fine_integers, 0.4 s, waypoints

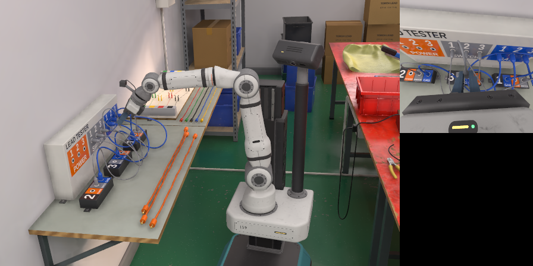R 172 -560 220, 10 -67 -74, -96 -25 11, 11. Base. Camera 1663 315 897, -86 -30 -41, -31 95 -5
17237,-56000,22045,20306,-14999,6914,1147,0,0,0

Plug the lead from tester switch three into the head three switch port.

20371,-58374,12064,18518,-15948,8430,43,-10,0,-3
